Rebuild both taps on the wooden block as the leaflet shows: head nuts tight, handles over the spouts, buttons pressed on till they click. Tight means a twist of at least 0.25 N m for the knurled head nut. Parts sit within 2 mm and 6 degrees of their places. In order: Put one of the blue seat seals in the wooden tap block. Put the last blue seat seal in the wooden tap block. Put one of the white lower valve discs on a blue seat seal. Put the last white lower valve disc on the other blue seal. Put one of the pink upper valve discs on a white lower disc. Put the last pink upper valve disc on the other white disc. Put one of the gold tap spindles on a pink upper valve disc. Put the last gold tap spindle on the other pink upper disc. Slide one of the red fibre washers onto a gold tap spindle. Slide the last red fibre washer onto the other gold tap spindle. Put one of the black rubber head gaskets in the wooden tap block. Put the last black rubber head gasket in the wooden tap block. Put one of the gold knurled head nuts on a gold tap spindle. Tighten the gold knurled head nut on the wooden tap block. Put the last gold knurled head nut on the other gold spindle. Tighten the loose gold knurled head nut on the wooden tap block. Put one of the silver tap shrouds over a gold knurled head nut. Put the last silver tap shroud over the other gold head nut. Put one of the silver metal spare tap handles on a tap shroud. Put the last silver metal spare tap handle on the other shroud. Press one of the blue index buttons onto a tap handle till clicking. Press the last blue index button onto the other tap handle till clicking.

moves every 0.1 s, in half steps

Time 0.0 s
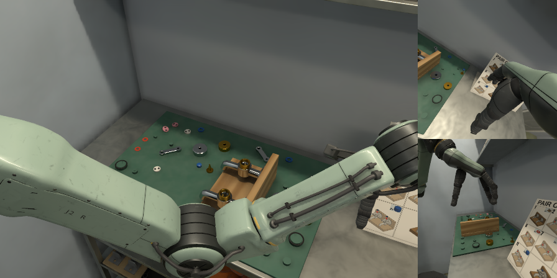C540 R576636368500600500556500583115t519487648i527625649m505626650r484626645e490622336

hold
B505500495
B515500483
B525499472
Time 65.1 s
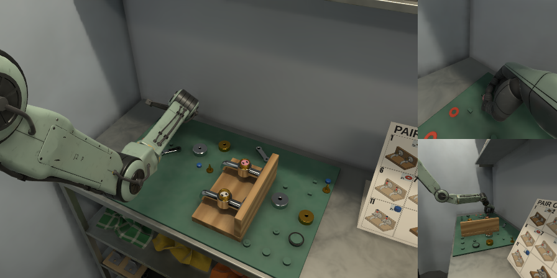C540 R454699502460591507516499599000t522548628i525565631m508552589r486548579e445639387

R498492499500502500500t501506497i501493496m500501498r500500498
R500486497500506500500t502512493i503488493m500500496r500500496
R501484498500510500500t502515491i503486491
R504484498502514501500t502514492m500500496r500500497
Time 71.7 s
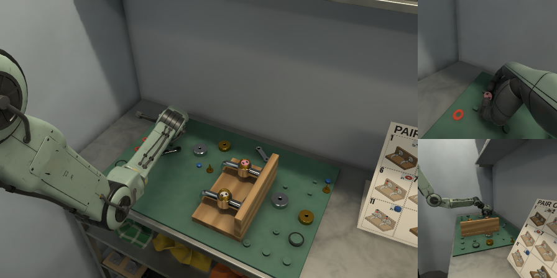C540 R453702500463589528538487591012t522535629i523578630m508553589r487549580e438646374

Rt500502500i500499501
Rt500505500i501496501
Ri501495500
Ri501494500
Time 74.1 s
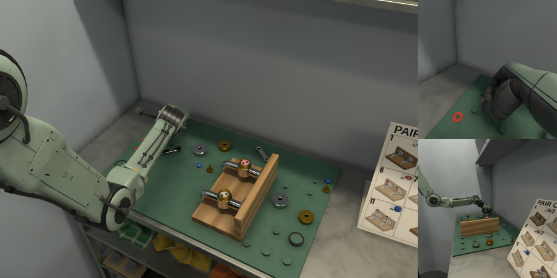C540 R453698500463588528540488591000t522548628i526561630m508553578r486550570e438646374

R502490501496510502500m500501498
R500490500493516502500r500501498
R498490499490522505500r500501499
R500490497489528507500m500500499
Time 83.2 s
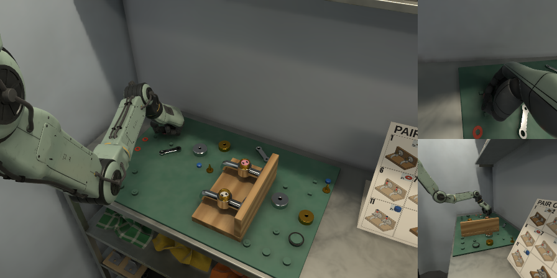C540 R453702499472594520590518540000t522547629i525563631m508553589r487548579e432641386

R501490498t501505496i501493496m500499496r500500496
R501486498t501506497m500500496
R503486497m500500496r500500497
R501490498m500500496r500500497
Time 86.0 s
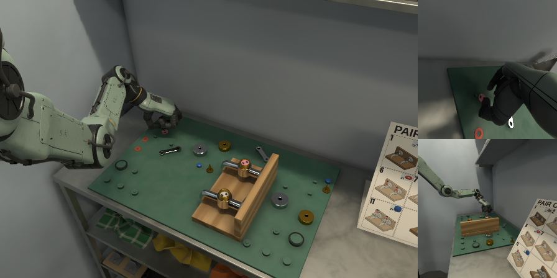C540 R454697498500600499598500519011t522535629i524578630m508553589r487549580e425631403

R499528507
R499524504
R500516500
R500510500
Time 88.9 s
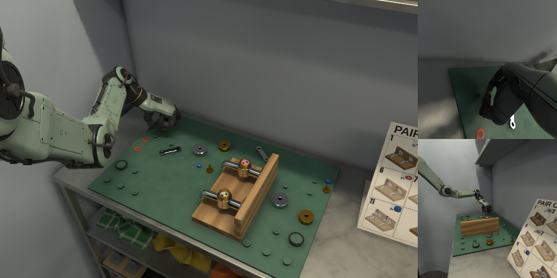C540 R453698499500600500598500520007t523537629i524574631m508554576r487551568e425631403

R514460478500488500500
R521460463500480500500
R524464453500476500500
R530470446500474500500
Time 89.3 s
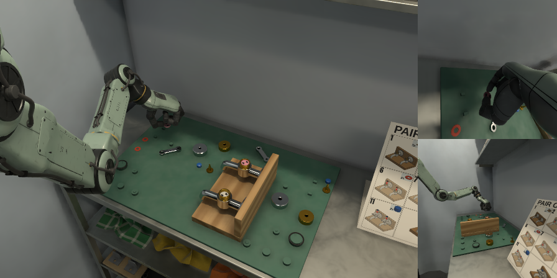C540 R458689491500600500595500533007t523537629i524573631m508554576r487551568e427639391

R535472440500470500500
R537474434498466499500
R536478433500462500500
R536482436500462500500
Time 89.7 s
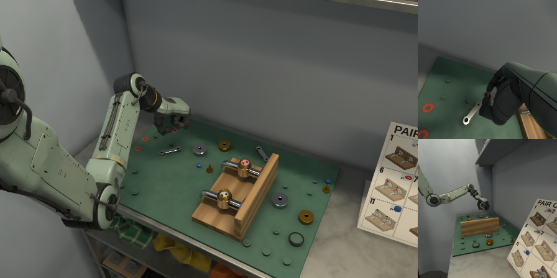C540 R465683478500600501583500556007t523537629i524573631m508554576r487551568e431647374

R536484439499464502500
R535486440499464502500
R533488442500464500500
R533488442500464500500
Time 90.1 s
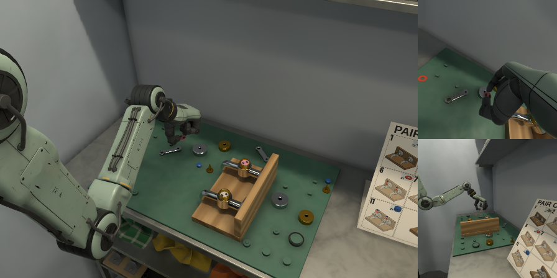C540 R473680464500600500564500577007t523537629i524573631m508554576r487551568e432650360

R532490441500466500500
R532490441500466500500
R533492442500464500500
R533494442497464500500
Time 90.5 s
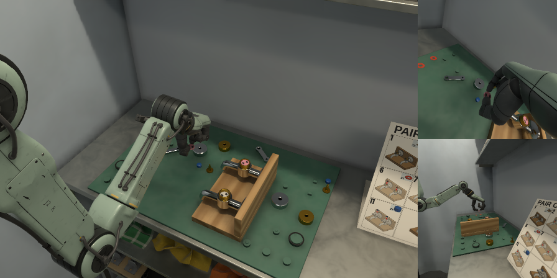C540 R481678449500600501537499593007t523537629i524573631m508554576r487551568e433652351

R535492440497464500500
R536494436500464500500
R537496434500464500500
R540496431499464502500
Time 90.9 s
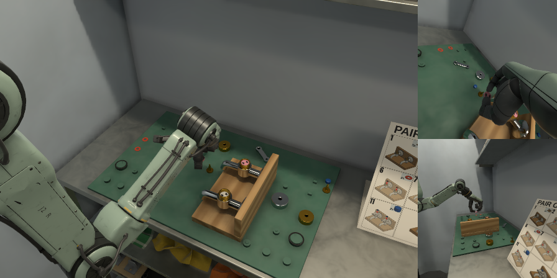C540 R488676437500600501513499599007t523537629i524573631m508554576r487551568e434652348

R542498428497464500500
R543502424497466500500
R543504424497470500500
R541506430497476500500
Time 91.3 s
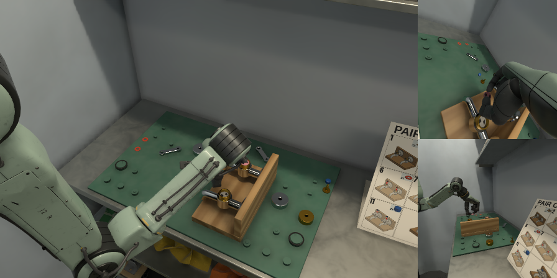C540 R499676418500600501485499599007t523537629i524573631m508554576r487551568e439652348

R533508442
R525508455496496502500
R517508470
R511508483
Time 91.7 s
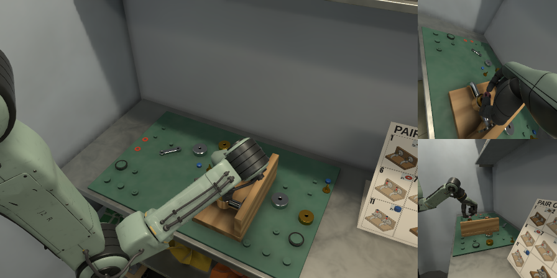C540 R504678409499600501481499598007t523537629i524573631m508554576r487551568e442651347

R504508493
hold
R500502500
hold
hold
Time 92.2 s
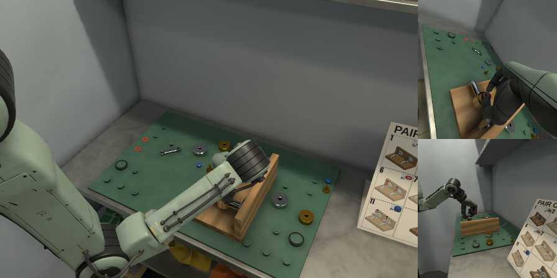C540 R504679409499600500481500598007t523537629i524573631m508554576r487551568e442651347

R502502501501504498500
R503506500501506498500
R501506498
R500504500
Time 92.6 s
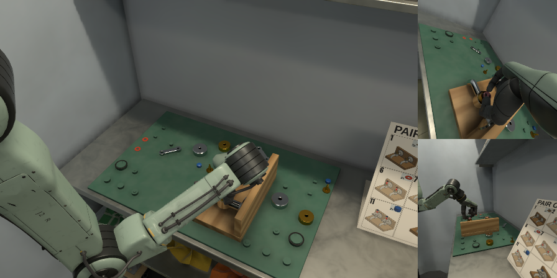C540 R504680409500600500484500599007t523537629i524573631m508554576r487551568e441651346

R500504500
R500502500
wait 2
Rt500503499i500497499
R500502500t499500500i500499500
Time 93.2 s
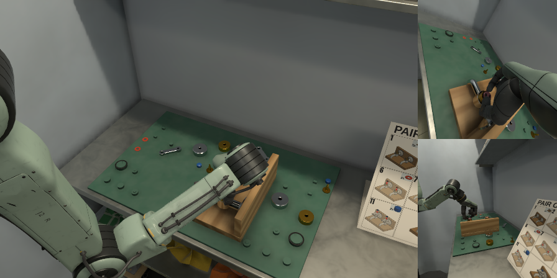C540 R504680409500600500484500599007t523537629i524573631m508554576r487551568e441651346

Rt500499500i500501500
hold
Rt501498500i500502500
Rt500498500i499504500m500499506r500498505
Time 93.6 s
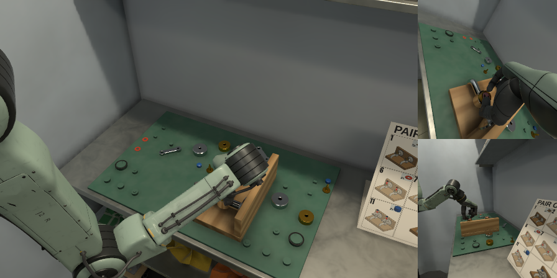C540 R504681409500600500484500599009t523536629i524575631m508554576r487551568e440652346

R500494500t500499500m500498509r500499506
R500488500m500498509r500499506
R500484500m500500507r500499507
R500484500
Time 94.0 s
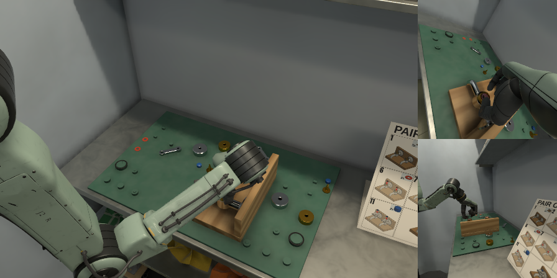C540 R504678409500600500483500599010t523535629i523578631m508551587r487549576e441651346

R500490500i500499500r500499504
Rm499500501
Rr500500501
hold
R499498502
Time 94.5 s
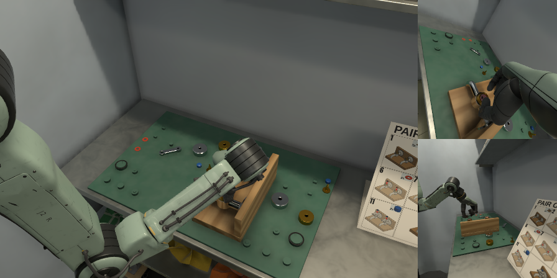C540 R504677409500600500484500599010t523535629i523577631m507552589r487548580e441651347

R498492506
R497486513
R495486527
R491490545i500501500
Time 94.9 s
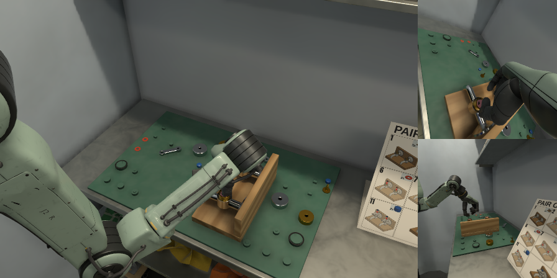C540 R503674414500600500484500599010t523535629i523577631m507552589r487548580e443651348

R485496561
R483502572
R484512581
R483520582500498500500
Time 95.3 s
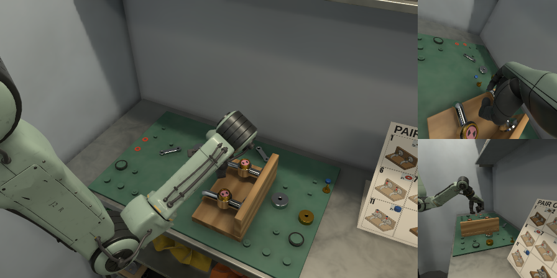C540 R500676430500600499483501599011t523535629i523578631m507552589r487548580e445650353

R483530580
R485538574503498500500
R487546562
R487548552
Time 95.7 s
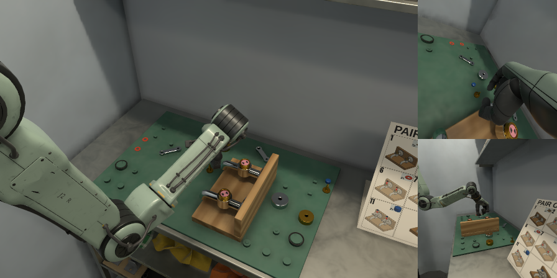C540 R496685445499600499482501598011t523535629i523578631m507552589r487548580e447649359

R490546539
R495538527501500498500
R497530516
R498520509
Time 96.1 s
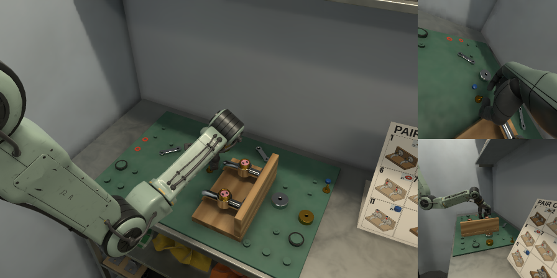C540 R495693451500600499482501598011t523535629i523578631m507552589r487548580e447648361

hold
R500502500
hold
hold
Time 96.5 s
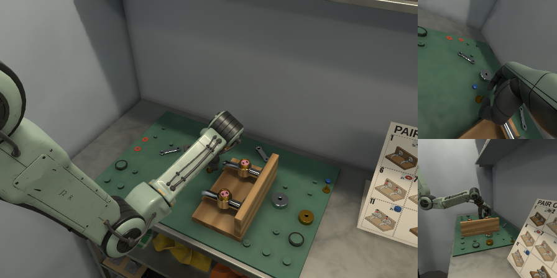C540 R495693451500600499482501598011t523535629i523578631m507552589r487548580e447648361

R497508500
R494516498500498500500
R494522498
R496524499503500500500
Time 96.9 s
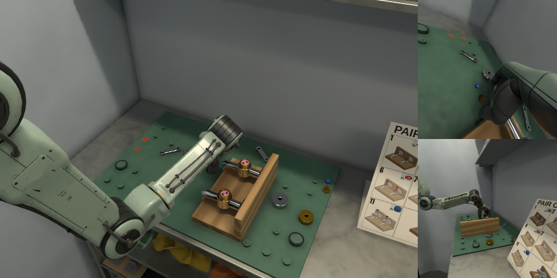C540 R494697451500600500481500598011t523535629i523578631m507552589r487548580e446649361

R496526499
R496526499
R497520500
R500516500
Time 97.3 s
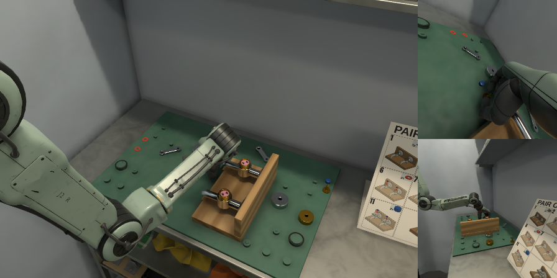C540 R493702451500600500481500598011t523535629i523578631m507552589r487548580e445649360

R500510500
R500506500
hold
hold
Rt499501500i500498500
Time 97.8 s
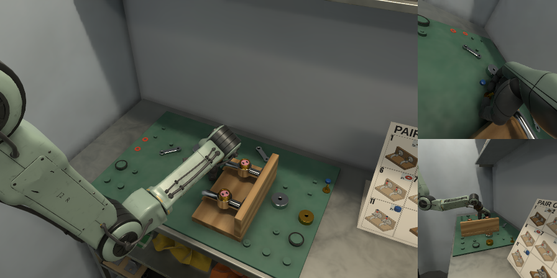C540 R493704451500600501481499598011t523535629i523578631m507552589r487548580e445649360

Rt500505500i501494500
hold
Rt500503500i500494500
Rt500498499i500498499
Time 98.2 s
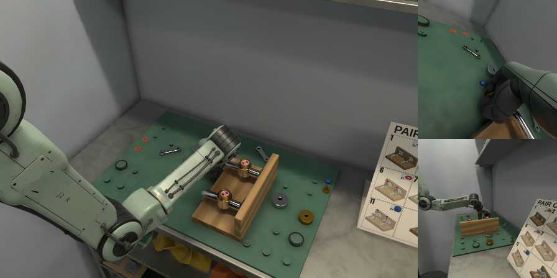C540 R493703451500600501481499598006t522538630i524574632m507552589r487548580e445649360

Rt500500498i500496498m500500499r500500499
Rt500503497i501495497m501500496r500500496
Rt501505498
Rt501506498i501494498m500500496r500500496
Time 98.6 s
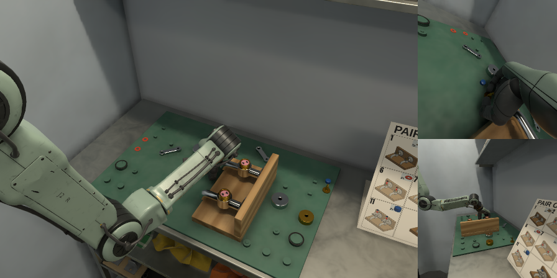C540 R493704451500600501481499598006t523537628i524573631m508552585r487548576e445649360

Rm500500496r500500497
Rt500507498m500500496r500500497
R500496500i501494497m500500496r500501497
R500490500
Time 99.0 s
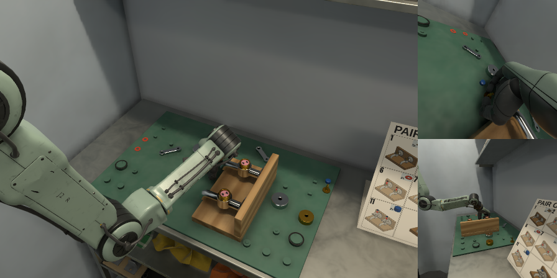C540 R493703451500600501481499598006t522537629i524573631m508552580r487549572e445649360

R500486500m500500496r500501497
R500484500
R500490500m500501498r500501497
R500496500
